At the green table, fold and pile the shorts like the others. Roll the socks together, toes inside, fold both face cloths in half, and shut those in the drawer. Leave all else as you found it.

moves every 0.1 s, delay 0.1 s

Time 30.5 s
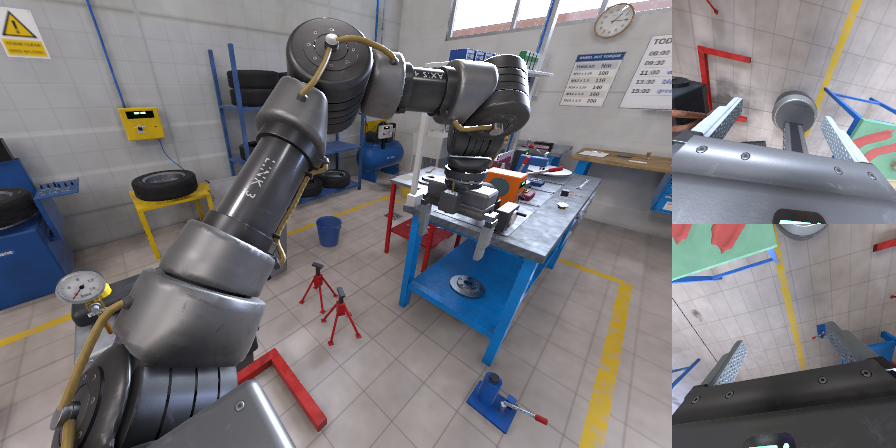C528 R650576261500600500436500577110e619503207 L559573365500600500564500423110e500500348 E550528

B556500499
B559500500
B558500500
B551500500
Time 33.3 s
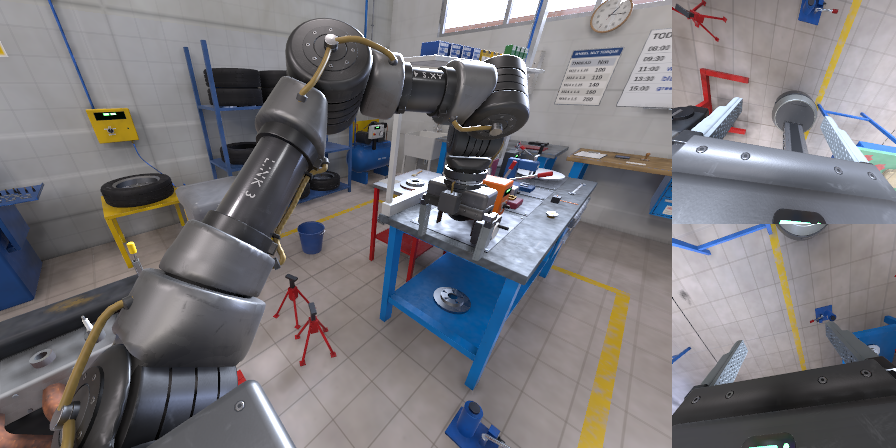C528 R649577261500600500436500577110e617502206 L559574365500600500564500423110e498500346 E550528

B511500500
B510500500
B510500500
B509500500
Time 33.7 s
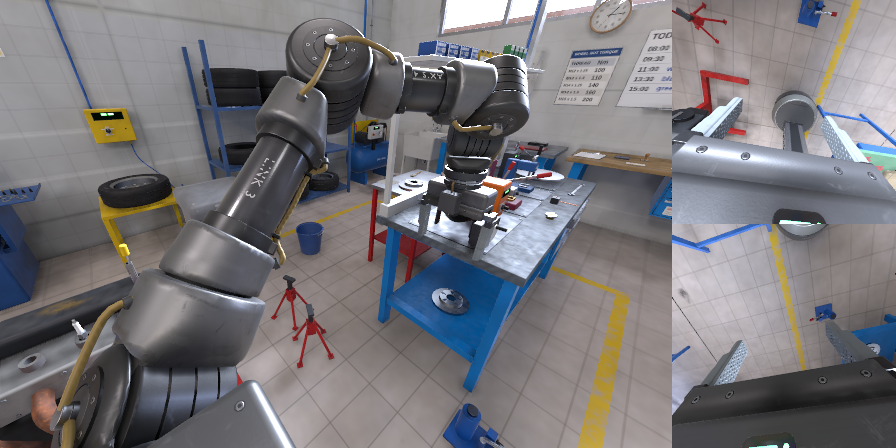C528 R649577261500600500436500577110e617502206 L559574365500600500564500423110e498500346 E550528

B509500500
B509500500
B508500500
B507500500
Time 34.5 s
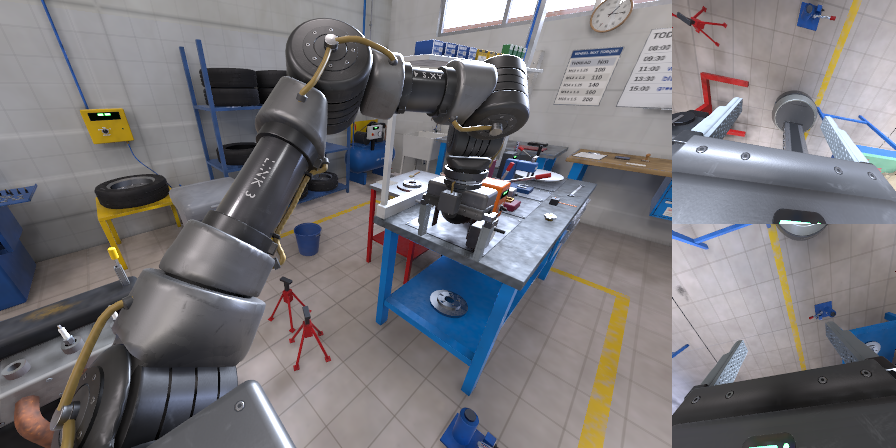C528 R649577261500600500436500577110e618502206 L559574365500600500564500423110e498500346 E550528

B503500500
hold
hold
hold
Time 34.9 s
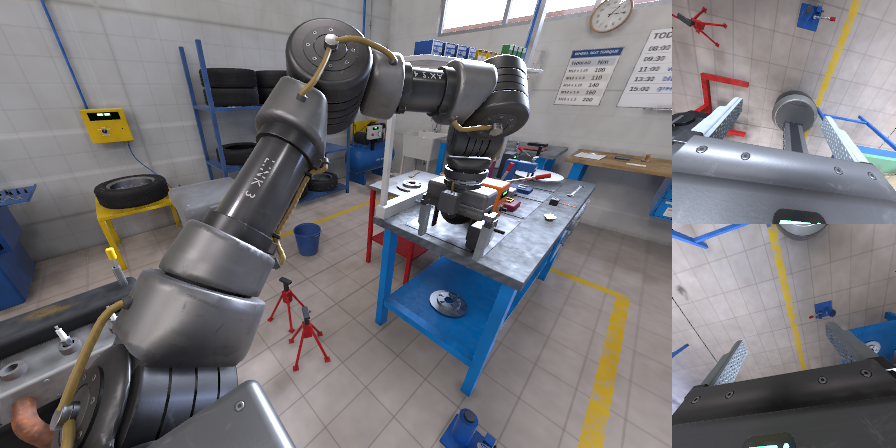C528 R649577261500600500436500577110e617502206 L559574365500600500564500423110e498500346 E550528

hold
hold
hold
hold
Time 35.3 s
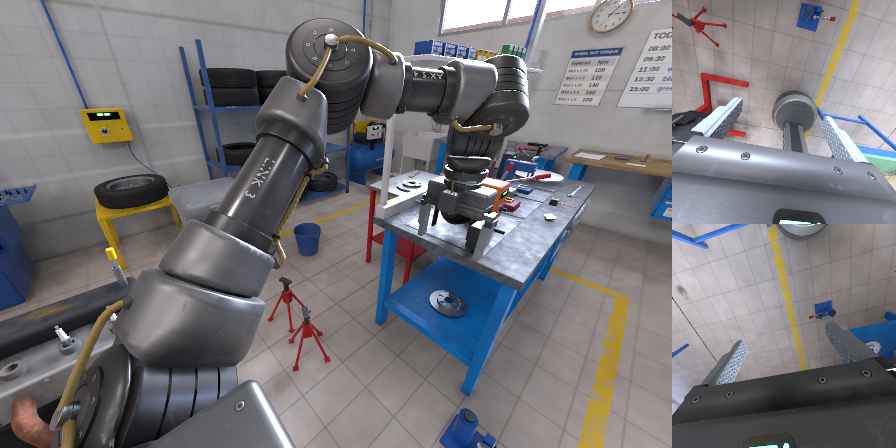C528 R649577261500600500436500577110e618502206 L559574365500600500564500423110e498500346 E550528

hold
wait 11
E498501
E484505
E459512
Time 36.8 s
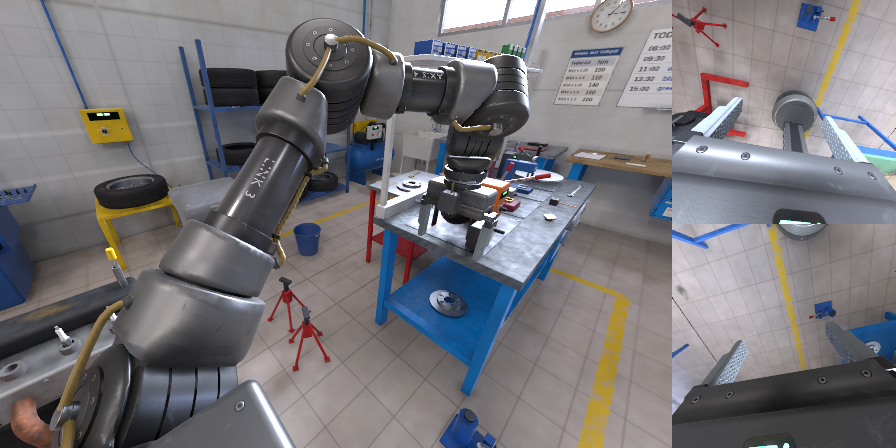C528 R649577262500600500435500576110e618502207 L558574365500600500565500424110e497500346 E550528

E428520
E396529
E370537
E350542
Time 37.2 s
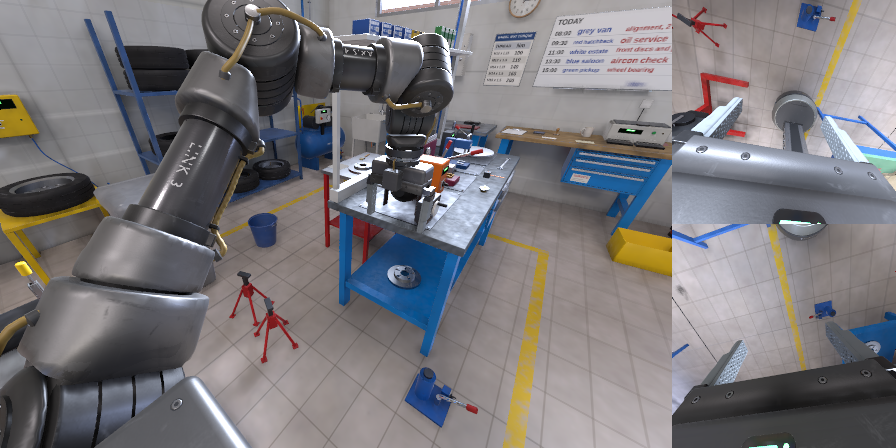C533 R633575305500600500415500553110e619501243 L515572377500600500585500447110e462498340 E532533

E339545
E338546
E347543
E364539
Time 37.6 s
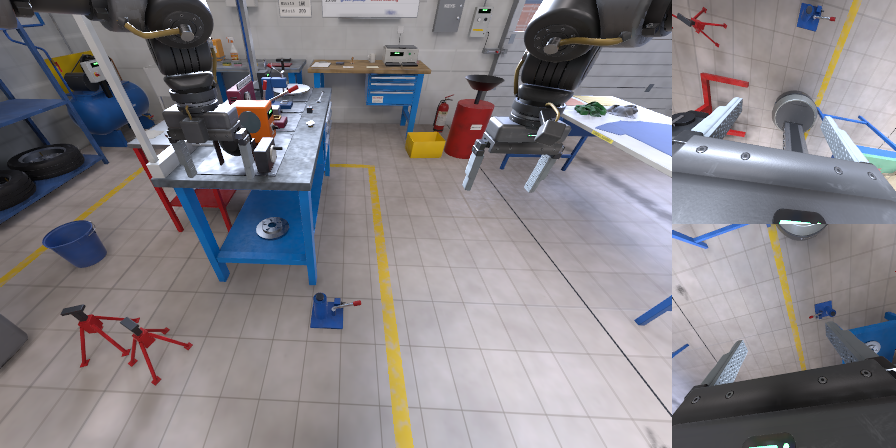C544 R558572372500600500401500489110e586497315 L421568355500600500599500511110e403494294 E494544

E389531
E421522
hold
hold
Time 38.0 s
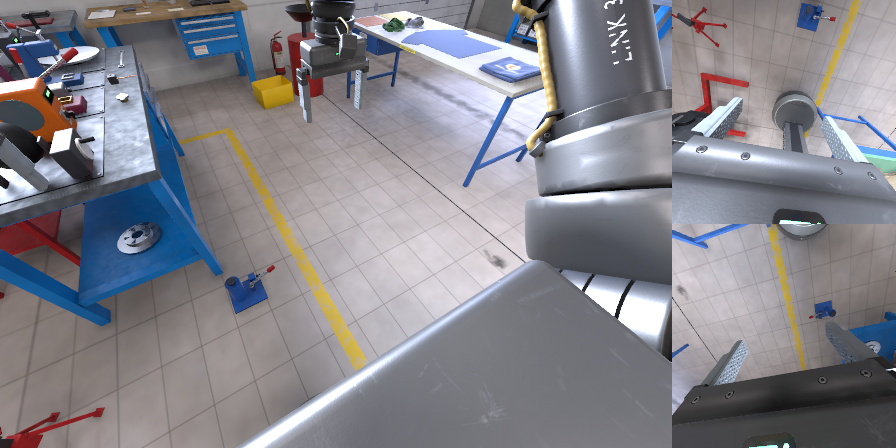C551 R490569384500600500416500446110e540495346 L375566308500600500584500554110e385492245 E468551

hold
hold
hold
hold
hold
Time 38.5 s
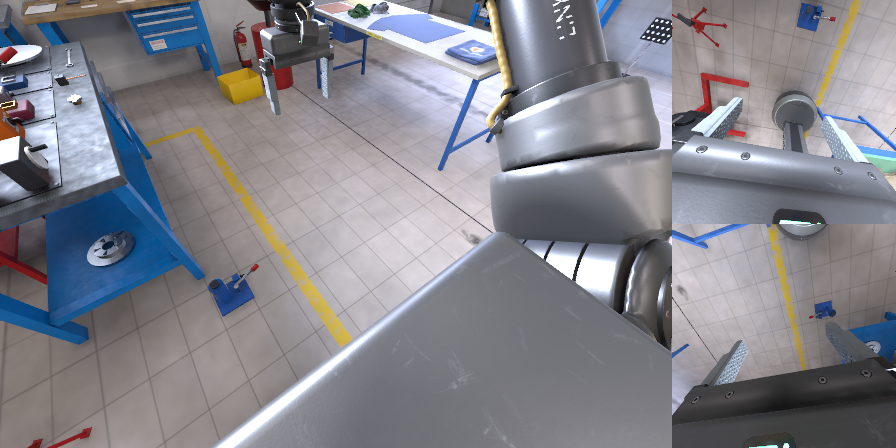C552 R483569384500600500418500443110e535495347 L372566303500600500582500557110e385492241 E465552

hold
B500500503
B500500505
hold
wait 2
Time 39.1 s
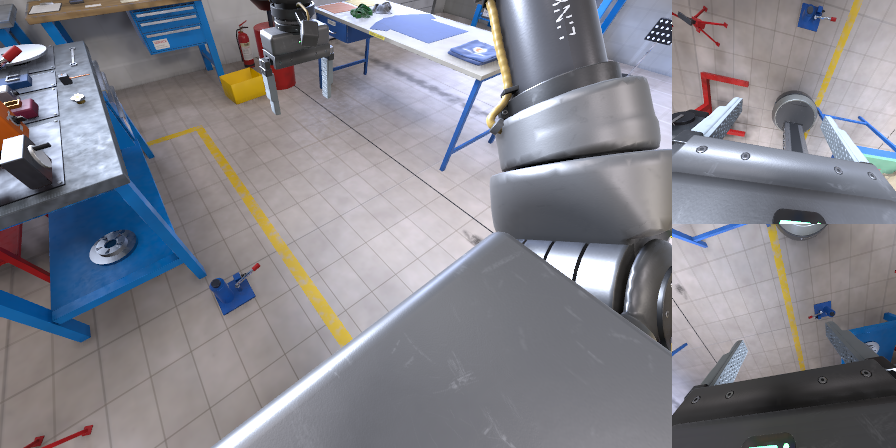C552 R483569384500600500418500443110e535495347 L372566303500600500582500557110e385492241 E465552

hold
hold
hold
hold
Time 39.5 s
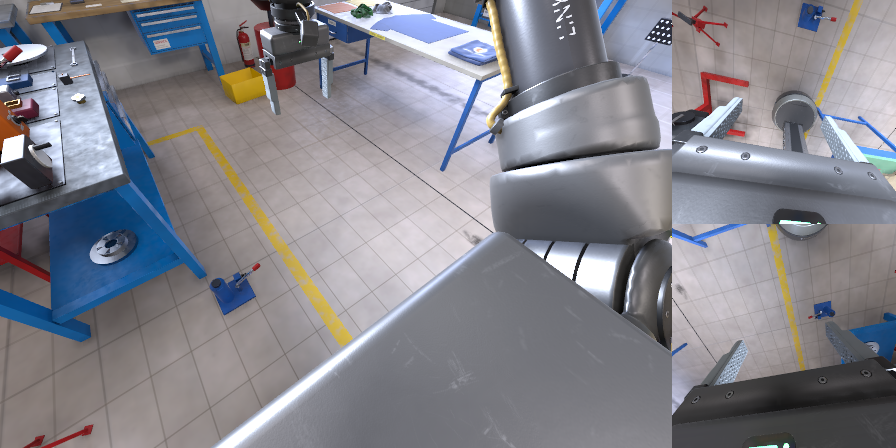C552 R483569384500600500418500443110e535495347 L372566303500600500582500557110e385492240 E465552

hold
hold
hold
hold
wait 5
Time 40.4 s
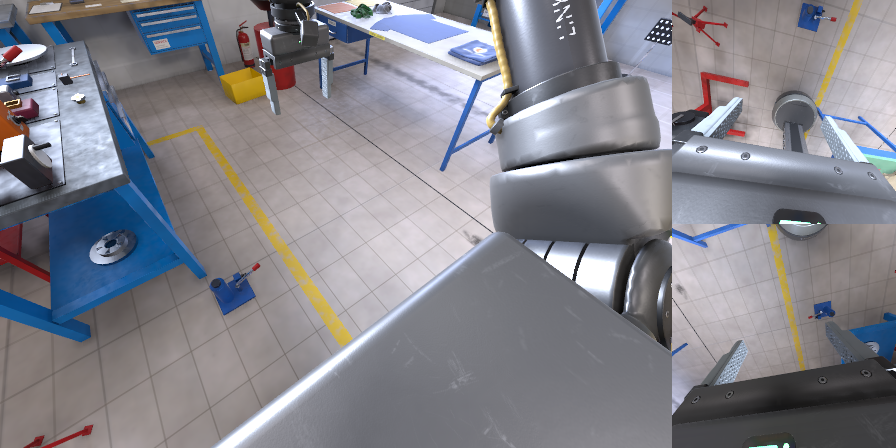C552 R483569384500600500418500443110e535495347 L372566303500600500582500557110e385492241 E465552

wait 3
R500500500500478500500
R500500500500456500500
R500499499500446500500
R500499499500446500500
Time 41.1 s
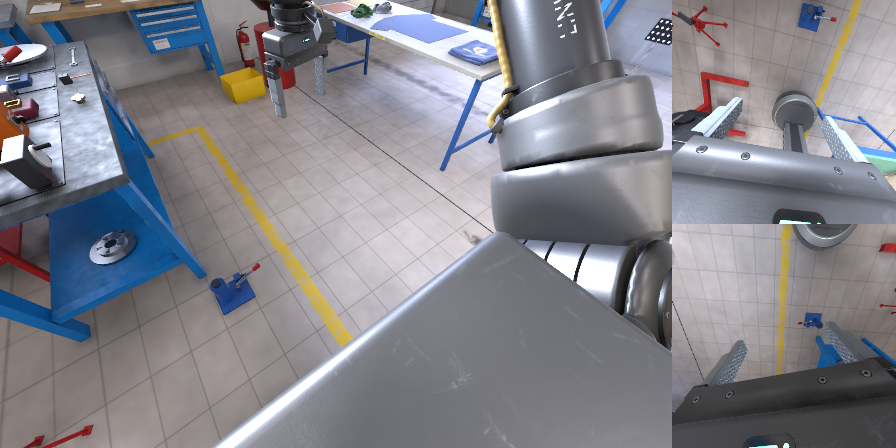C552 R483569384500600500454500411110e535493346 L372566303500600500582500557110e385492241 E465552

R500500500500445500500e500499499
R500500500500445500500
R500500501500445500500e500501501
R500500500500445500500e500501501
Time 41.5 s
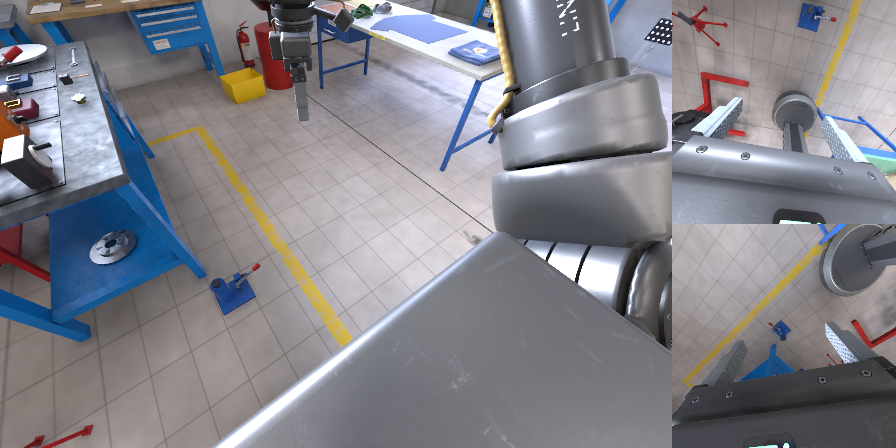C552 R483569384500600500531500405110e535492345 L372566303500600500582500557110e385492241 E465552

R500500500500445500500
R501500499500445500500e500500500
R500499499500444500500
R500500500500448500500e501502501
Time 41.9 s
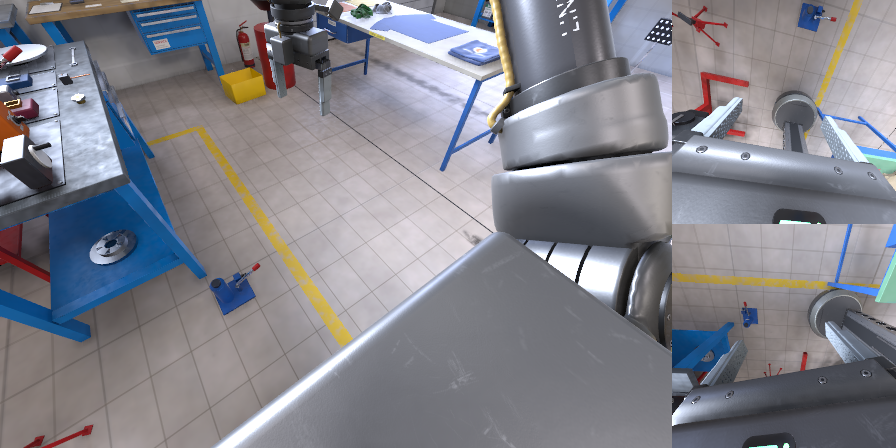C552 R483569384500600500589500454110e535492345 L372566303500600500582500557110e385492241 E465552

R500500500500467500500
R500500500500487500500
hold
hold
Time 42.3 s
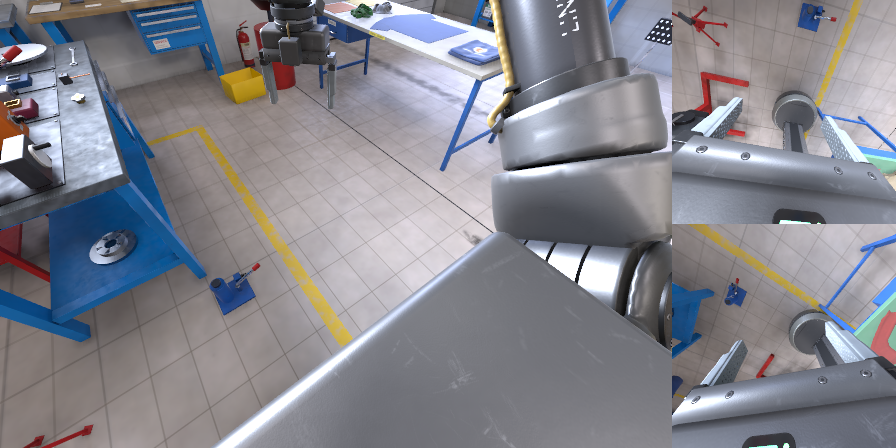C552 R483569384500600500599500483110e535492345 L372566303500600500582500557110e385492240 E465552

B499500500
B491500500
B476500500
B460500501
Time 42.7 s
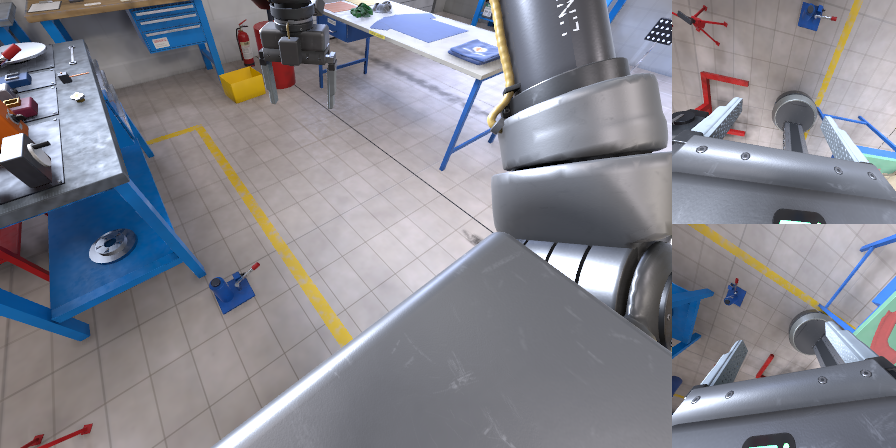C552 R484570383501600499598499483110e536492343 L372567302501600499582500557110e386492239 E465552

B451500501
B448500502
B453500501
B464500501
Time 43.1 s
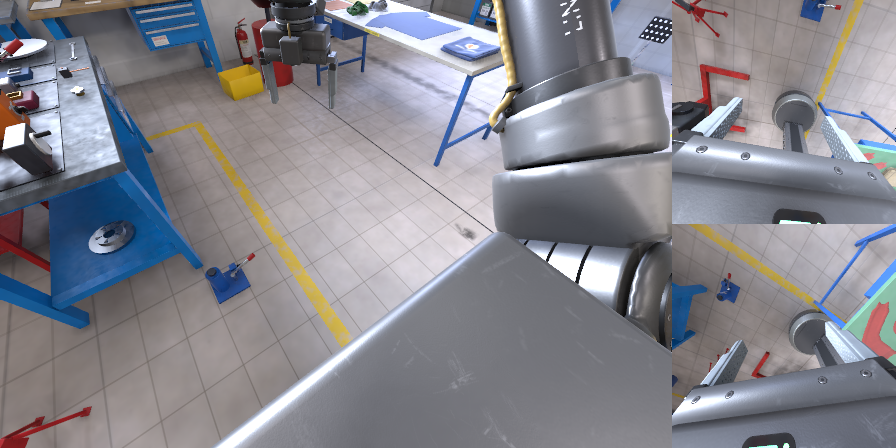C552 R484569384500600500598500483110e533492348 L372565303500600500582500557110e383492243 E465552

B481500501
B495500506
B502500517
B502500532
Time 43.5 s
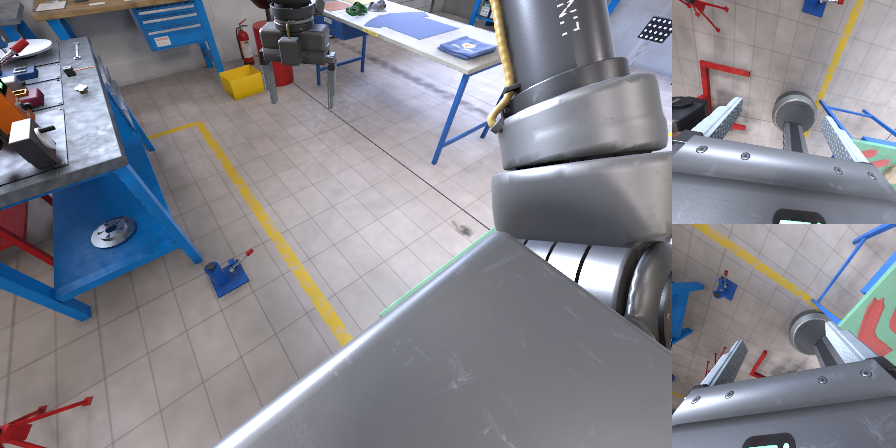C552 R483570383500600500598500483110e535492344 L372566303500600500582500557110e385492239 E465552

R500497495 L500498494 B500500547
B499500559
R498497495 L499498494 B499500568
B500500573
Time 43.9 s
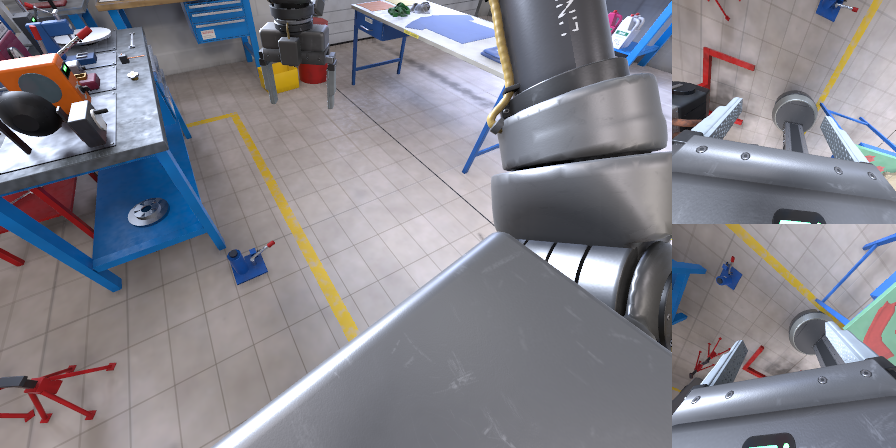C552 R483569384500600500598500483110e537492345 L371566303500600500582500557110e385492244 E465552

B501500574
L500501502 B501500571
B500500567
B499500558
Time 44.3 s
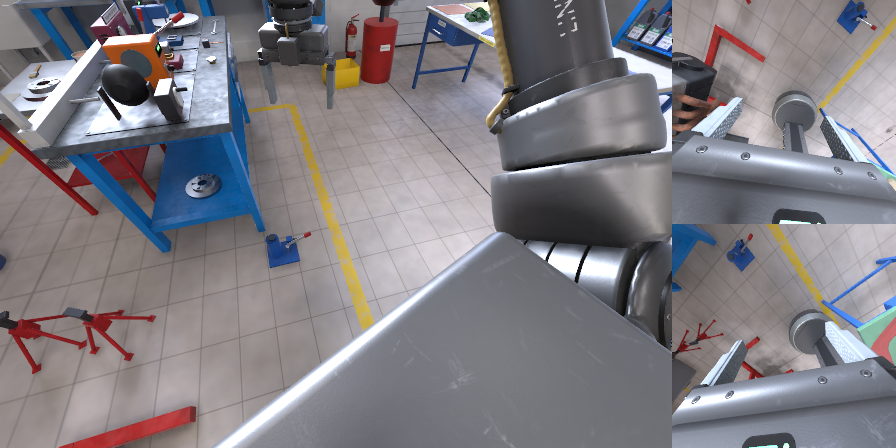C552 R483569384500600500598500483110e534492344 L371566302500600500582500557110e385492240 E465552

B499500545
B500500531
R503501503 L503500503 B501500516
R504501504 L503500505 B506500504
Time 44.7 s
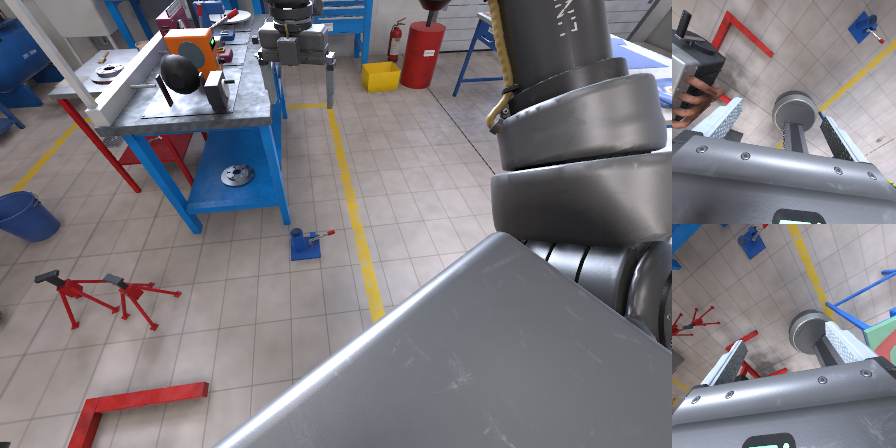C552 R483569384501600500598499483110e534492346 L371566303500600500582500557110e385492241 E465552

B519500499
B534500499
B545500500
R494504505 B548500500
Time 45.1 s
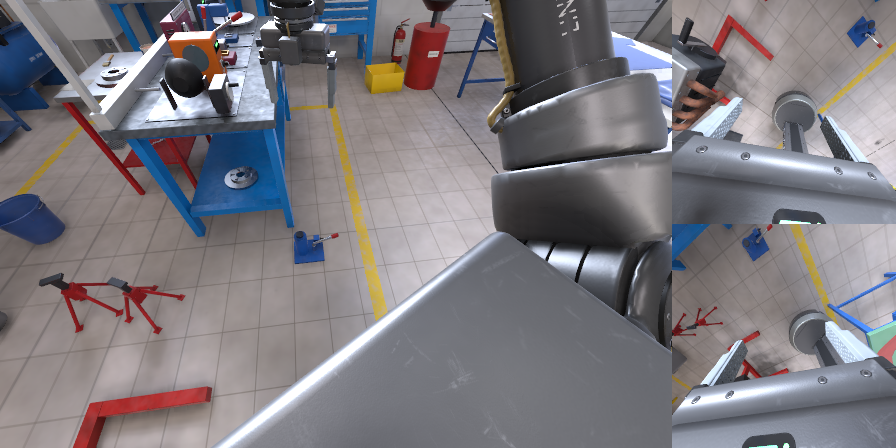C552 R483568384500600500598500483110e533492346 L371565303500600500582500557110e384492242 E465552

B542500500
B529500500
hold
B504500497
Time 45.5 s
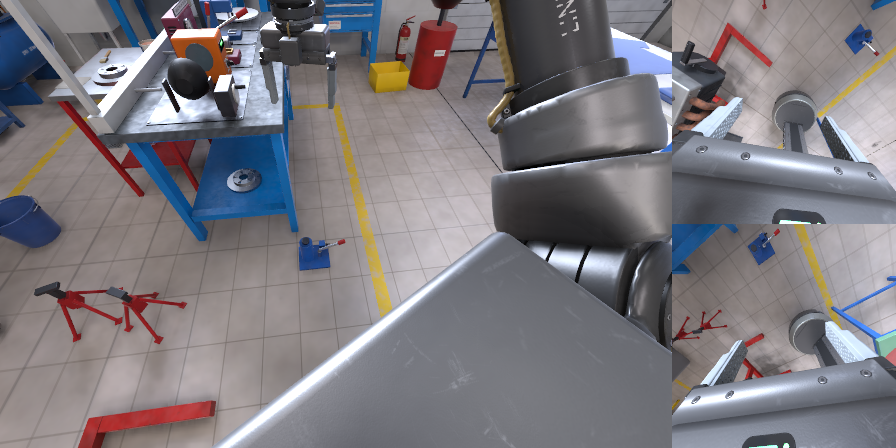C553 R485571382501600499598499482110e539492340 L373567301501600499582500557110e388492235 E465552

B505500492
B510500485
B514500480
B520499474
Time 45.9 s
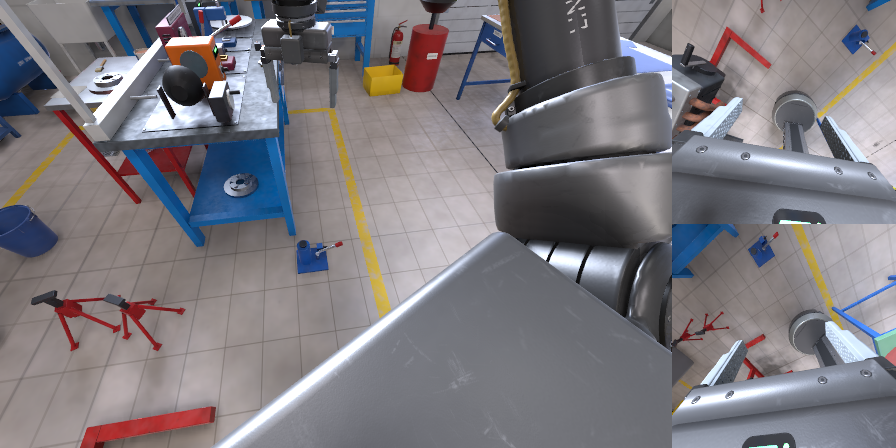C551 R483567384499600501598501483110e533492349 L371564303499600501582500557110e382492244 E465552

R492511514 L492509515 B525499469
L496505509 B529499464
B533499461
R506494494 B536498454
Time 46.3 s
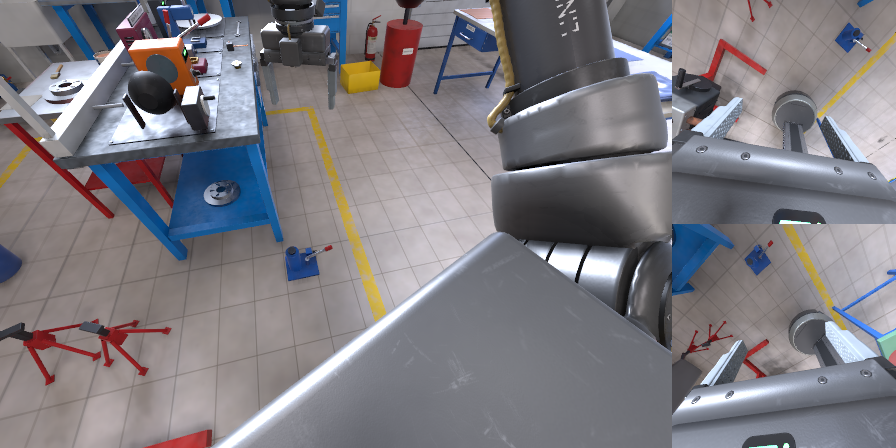C552 R484570384501600499598499482110e536492344 L372567303501600499582500557110e386492240 E465552

B539498449
B543498445
R498504505 L497503506 B547497441
B551497435
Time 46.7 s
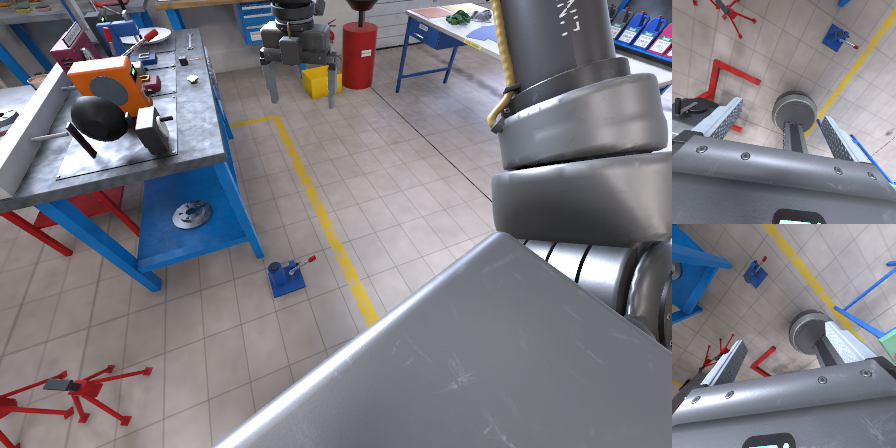C552 R484569384500600500598500483110e535492346 L372566303500600500582500557110e385492241 E465552

L502500502 B553497433
B555496431
B558496425
B561495423
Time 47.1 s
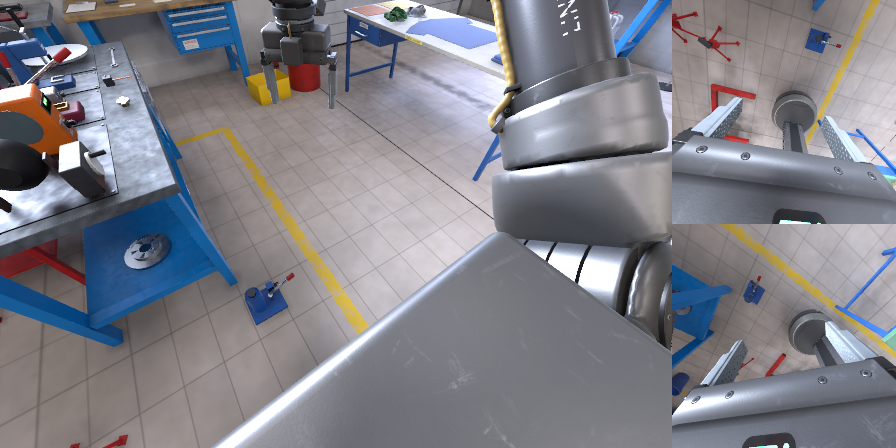C552 R484569384500600500598500482110e535492346 L372566303500600500582500557110e385492242 E465552

B562495422
R500501502 B564495418
B566495418
B568494415
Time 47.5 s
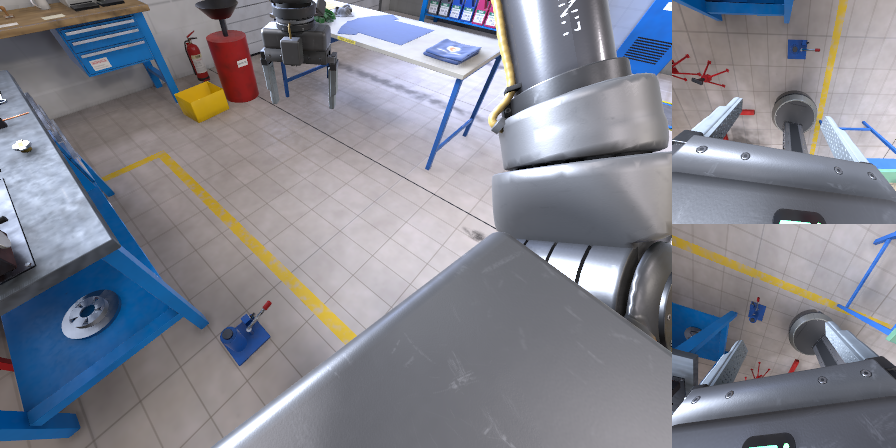C552 R484569384500600500598500483110e536492345 L372566303500600500582500557110e386492241 E465552

B568494413
R502500501 L502499501 B569494413
B569494414
B569494412
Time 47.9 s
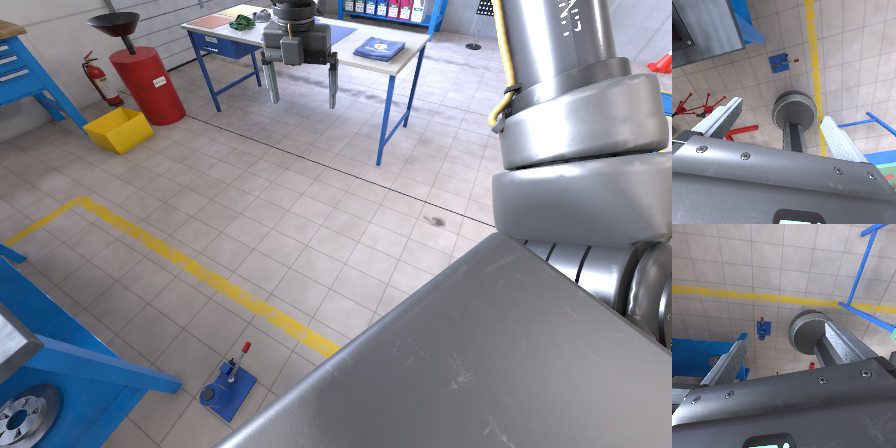C552 R484569384500600500598500483110e536492345 L372566303500600500582500557110e386492241 E465552

B568494413
B569493413
B568494414
B567494417
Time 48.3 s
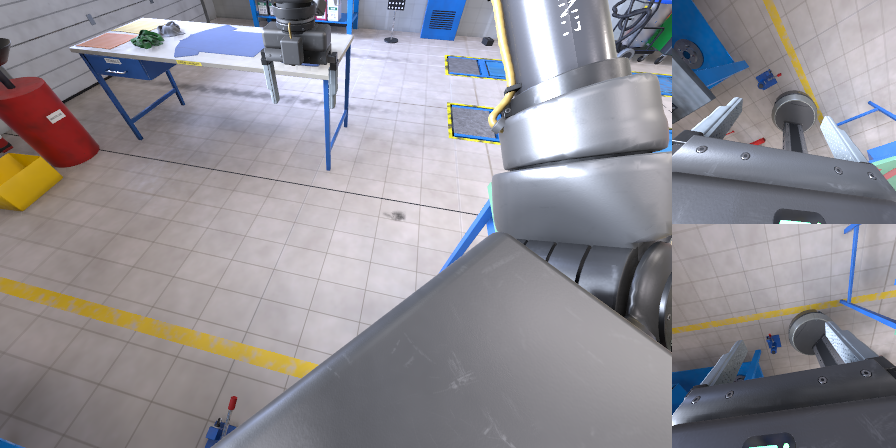C552 R484569384500600500598500482110e536492345 L372566303500600500582500557110e386492241 E465552

B566494418
B565494419
B562494423
B561495425
